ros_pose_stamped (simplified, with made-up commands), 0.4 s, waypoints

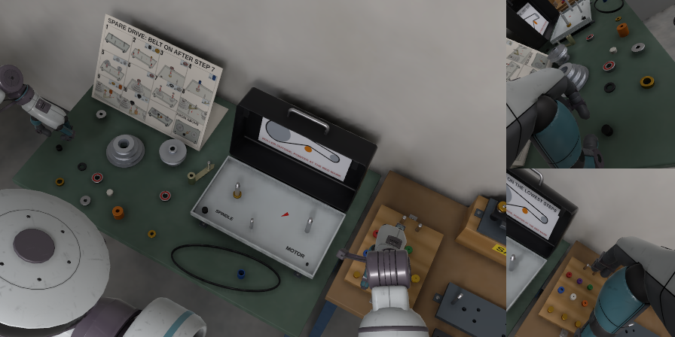R 520 -473 1116, 0 0 -100, 100 0 0, 119, tips 21 -14 152, 30 130 154, 6 130 155. L 522 561 848, 0 0 -100, -26 97 0, 15, tips 24 -33 133, 26 -84 135, 9 -54 92. Base. Camera -144 -411 2537, 45 20 -87, 48 -88 5
right_pose: {position: {x: 0.5204, y: -0.4734, z: 1.1155}, orientation: {x: -0.708, y: -0.706, z: 0.003, w: 0.001}}
right_gripper: {position: 0.1190}
right_thumb: {thumb_x: 0.0213, thumb_y: -0.0136, thumb_z: 0.1519}
right_index: {index_x: 0.0299, index_y: 0.1296, index_z: 0.1536}
right_middle: {middle_x: 0.0058, middle_y: 0.1303, middle_z: 0.1545}
left_pose: {position: {x: 0.5218, y: 0.5613, z: 0.8481}, orientation: {x: 0.131, y: -0.991, z: 0.000, w: 0.001}}
left_gripper: {position: 0.0152}
left_thumb: {thumb_x: 0.0240, thumb_y: -0.0333, thumb_z: 0.1329}
left_index: {index_x: 0.0258, index_y: -0.0837, index_z: 0.1352}
left_middle: {middle_x: 0.0088, middle_y: -0.0542, middle_z: 0.0925}
base: {forward: 0.0000, left: 0.0000, turn_left: 0.000}

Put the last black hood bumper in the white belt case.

right_pose: {position: {x: 0.5204, y: -0.4736, z: 1.1157}, orientation: {x: -0.708, y: -0.706, z: 0.003, w: 0.000}}
right_thumb: {thumb_x: 0.0212, thumb_y: -0.0135, thumb_z: 0.1519}
left_pose: {position: {x: 0.5081, y: 0.5502, z: 0.8030}, orientation: {x: 0.131, y: -0.991, z: 0.000, w: -0.001}}
left_gripper: {position: 0.0154}
left_thumb: {thumb_x: 0.0241, thumb_y: -0.0332, thumb_z: 0.1329}
left_index: {index_x: 0.0258, index_y: -0.0838, index_z: 0.1351}
left_middle: {middle_x: 0.0088, middle_y: -0.0542, middle_z: 0.0926}
base: {forward: -0.0001, left: -0.0001, turn_left: 0.000}
